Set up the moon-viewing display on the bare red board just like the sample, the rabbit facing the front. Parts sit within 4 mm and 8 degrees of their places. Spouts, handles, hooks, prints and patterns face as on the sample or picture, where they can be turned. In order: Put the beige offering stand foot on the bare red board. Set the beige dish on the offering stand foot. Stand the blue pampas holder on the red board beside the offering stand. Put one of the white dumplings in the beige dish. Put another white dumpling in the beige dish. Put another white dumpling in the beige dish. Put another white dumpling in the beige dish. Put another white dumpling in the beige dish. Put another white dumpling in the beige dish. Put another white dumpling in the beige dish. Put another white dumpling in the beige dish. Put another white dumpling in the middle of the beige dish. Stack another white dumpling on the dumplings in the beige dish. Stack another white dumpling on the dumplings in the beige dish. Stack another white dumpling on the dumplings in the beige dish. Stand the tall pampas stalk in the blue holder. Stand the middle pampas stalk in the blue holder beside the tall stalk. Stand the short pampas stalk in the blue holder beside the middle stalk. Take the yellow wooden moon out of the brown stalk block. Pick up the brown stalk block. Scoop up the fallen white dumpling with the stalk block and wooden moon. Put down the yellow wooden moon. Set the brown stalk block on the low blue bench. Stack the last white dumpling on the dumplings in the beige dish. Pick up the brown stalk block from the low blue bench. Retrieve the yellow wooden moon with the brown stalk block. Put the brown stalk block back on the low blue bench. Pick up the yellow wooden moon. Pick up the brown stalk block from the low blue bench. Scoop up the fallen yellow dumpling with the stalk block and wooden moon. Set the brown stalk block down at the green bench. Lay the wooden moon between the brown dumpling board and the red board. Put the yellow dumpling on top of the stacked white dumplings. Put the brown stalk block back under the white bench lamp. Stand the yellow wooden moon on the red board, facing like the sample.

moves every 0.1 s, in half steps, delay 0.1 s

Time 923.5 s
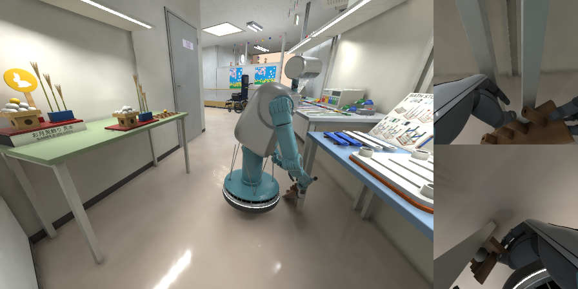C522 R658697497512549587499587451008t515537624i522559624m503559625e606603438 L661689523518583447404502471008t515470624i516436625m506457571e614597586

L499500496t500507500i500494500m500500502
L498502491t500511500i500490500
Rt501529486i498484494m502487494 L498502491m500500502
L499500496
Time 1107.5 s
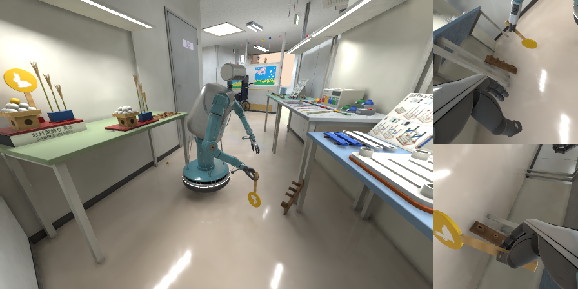C522 R578681513549554432577511563003t515537624i521554626m504554625e489604503 L603674633518598501467505594059t515490624i521417625m504416625e559573691

L500492471485494513500
L498492469485494515500
L496490467483494515500
L497490465483494515500
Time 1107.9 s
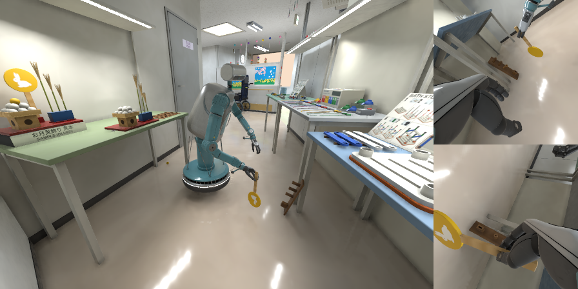C522 R578681513549554432577511563003t515537624i521554626m504554625e489604503 L602673627508599491462511592059t515490624i521417625m504416625e555578690

L497488465481496513500
L497486463479496512500
L495482462479496514500
L498480461477494514500
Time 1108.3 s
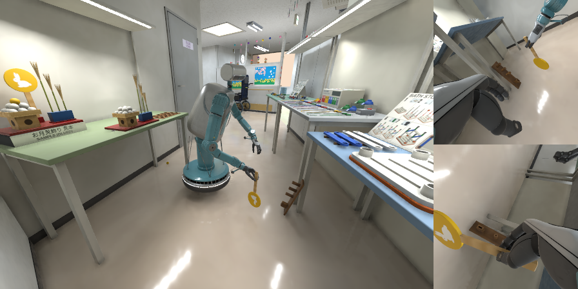C522 R578681513549554432577511563003t515537624i521554626m504554625e489604503 L601670619499597478457520588059t515490624i521417625m504416625e553582687

L498478461477494512500
L498478461476496509500
L498474461474496509500
L500474461473494511500
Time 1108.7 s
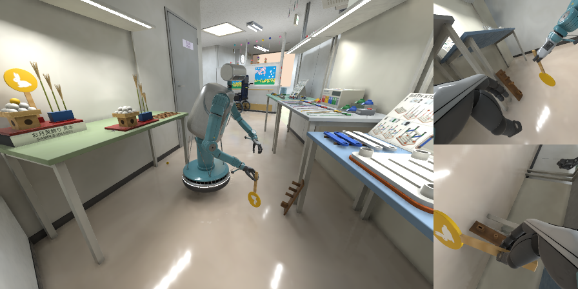C522 R578681513549554432577511563003t515537624i521554626m504554625e489604503 L600665610491592461452530582059t515490624i521417625m504416625e551585684

L501472464473494511500
L501470464474494509500
L501468464472494507500
L503466466472492507500
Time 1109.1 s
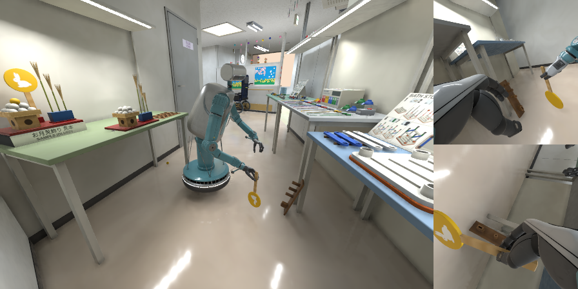C522 R578681513549554432577511563003t515537624i521554626m504554625e489604503 L600659601487582444446541573059t515490624i521417625m504416625e549589680

L506466469472492507500
L506464469470492506500
L508464471468492506500
L507464475470490506500
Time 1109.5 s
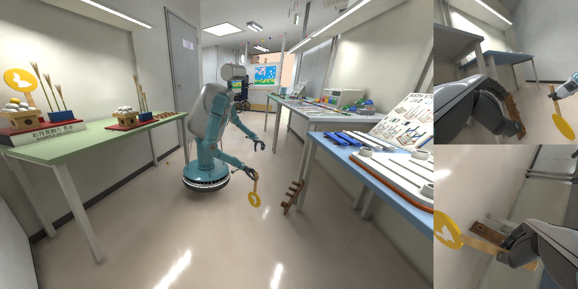C522 R578681513549554432577511563003t515537624i521554626m504554625e489604503 L601651594487567427440553560059t515490624i521417625m504416625e546593676

L509464477471488504500
L510462480469488504500
L511464484469488504500
L513464486469486504500
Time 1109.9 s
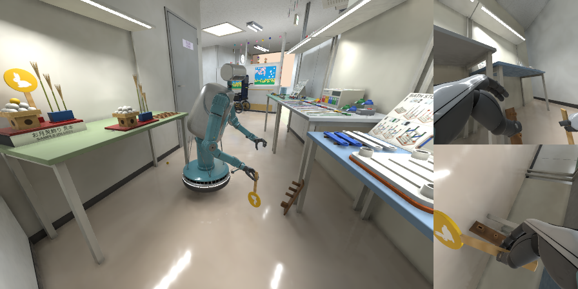C522 R578681513549554432577511563003t515537624i521554626m504554625e489604503 L603642588491549413434562542059t515490624i521417625m504416625e543598670

L513464488471486502500
L512466492471484502500
L513468496469482502500
L515470499469482502500
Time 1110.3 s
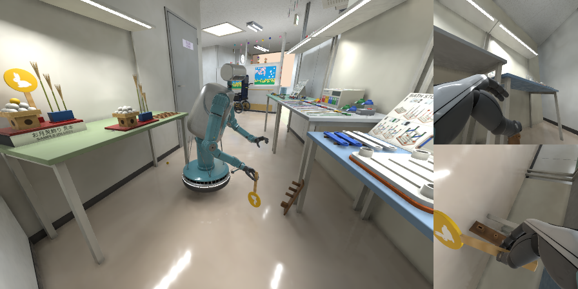C522 R578681513549554432577511563003t515537624i521554626m504554625e489604503 L606634586500529404429567520059t515490624i521417625m504416625e539601665

L514470501471482502500
L513474505471480502500
L513478509471478502500
L512480511471478502500
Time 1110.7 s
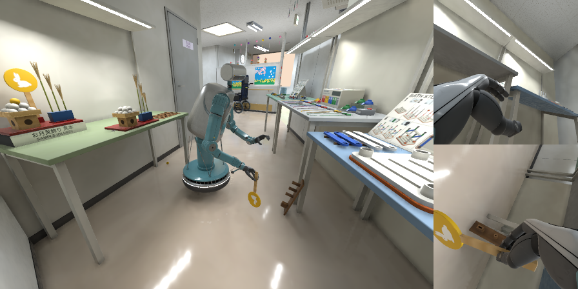C522 R578681513549554432577511563003t515537624i521554626m504554625e489604503 L610627586513507401427568495059t515490624i521417625m504416625e534604657

L511482515473476505500
L511486516475474505500
L509490518475474503500
L506494520475474503500
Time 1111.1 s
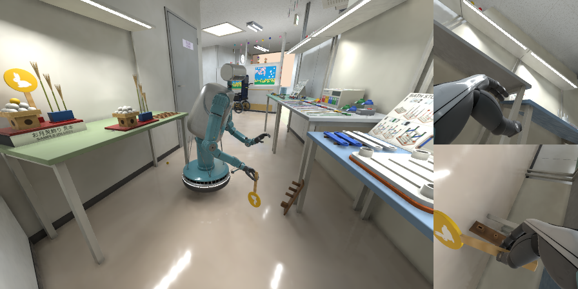C522 R578681513549554432577511563003t515537624i521554626m504554625e489604503 L613622589530488405428563469059t515490624i521417625m504416625e529606649

L506496522475472505500
L504500523476472507500
L499506524478470508500
L497510524478470508500
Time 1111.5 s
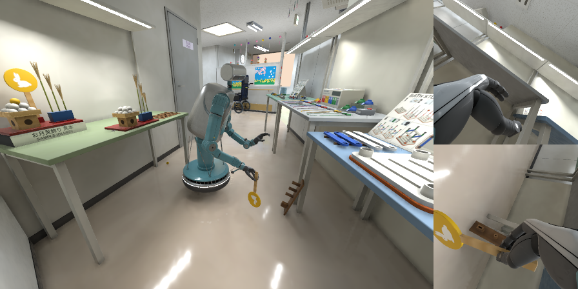C522 R578681513549554432577511563003t515537624i521554626m504554625e489604503 L615621594549474417435552445059t515490624i521417625m504416625e525608640

Rt502520492m500494497 L493514523480468508500e483498462
L491516523480468508500e487498473
L487518524482468511500e488498479
L484522521483468513500e488498479
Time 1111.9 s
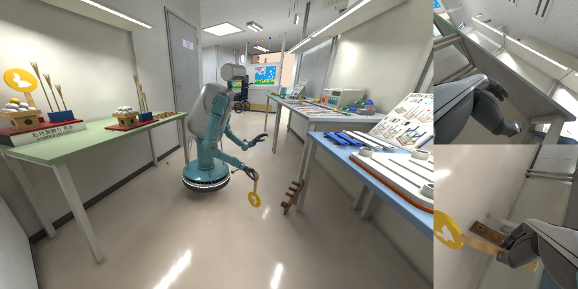C522 R578681513549554432577511563003t515537624i521554626m503554625e489604503 L614623600568466435448539424059t515490624i521417625m504416625e521607633

L482524521485470511500e489496482
L482524517488474510500e493498482
L487516512490480508500e495500487
L491508506493488505500e497500493
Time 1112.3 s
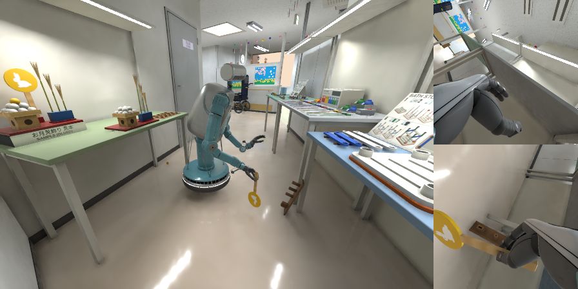C522 R578681513549554432577511563003t515537624i520554626m503554625e489604503 L611628605583466455463526411059t515490624i521417625m504416625e519607629

L496504501
L500502500500498502500
hold
L500500500500500500500
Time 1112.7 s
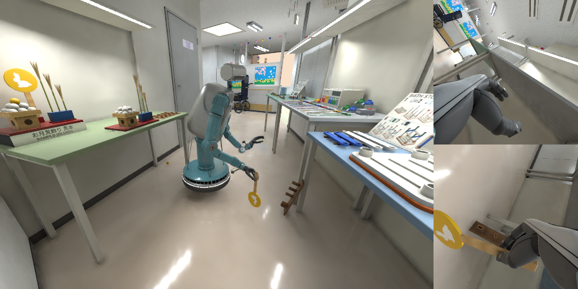C522 R578681513549554432577511563003t515537624i520554626m503554625e489604503 L610630606586467461467523408059t515490624i521417625m504416625e518607628

hold
hold
R502496502
R505490507500498500500
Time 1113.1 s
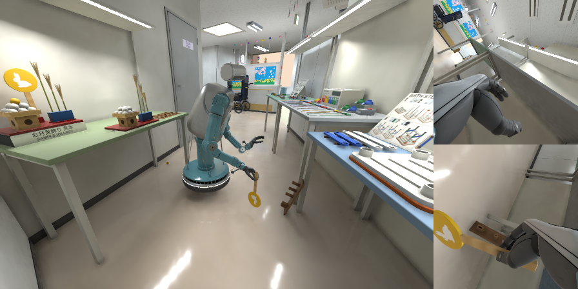C522 R578681513549554432577511563003t515537624i520554626m503554625e489604503 L610630606586467461467522408059t515490624i521417625m504416625e518607628

R509480514502496498500
R512470521502496498500
R519458528502494498500
R524448535502492498500
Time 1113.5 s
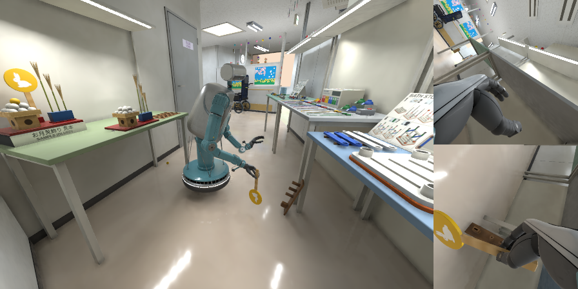C522 R580676517551555434575509565003t515537624i520554626m503554625e488604503 L610630606586467461467523408059t515490624i521417625m504416625e518607628

R529440540505490497500
R532434543505490497500
R534432544505488497500
R536432544505488497500
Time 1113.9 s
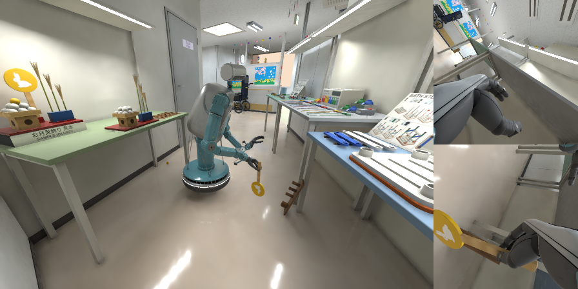C522 R586663526556556439571506571003t515537624i520554626m503554625e487603503 L610630606586467461467523408059t515490624i521417625m504416625e518607628

R536432546505490497500
R538432544505490497500e537506487
R540432545505488497500
R540432543505488497500
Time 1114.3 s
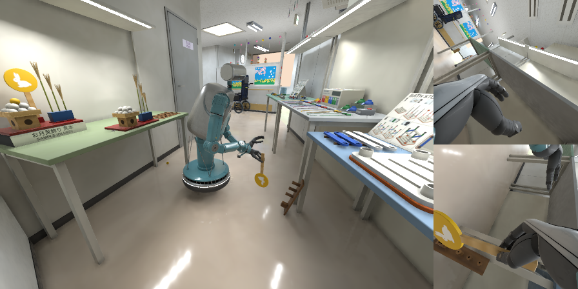C522 R594649535562557446565502576003t515537624i520554626m503554625e492604501 L610630606586467461467523408059t515490624i521417625m504416625e518607628

R540432543505490497500
R540434543505490497500t501520492m501495498
R542434543504488499500
R544432544506488499500
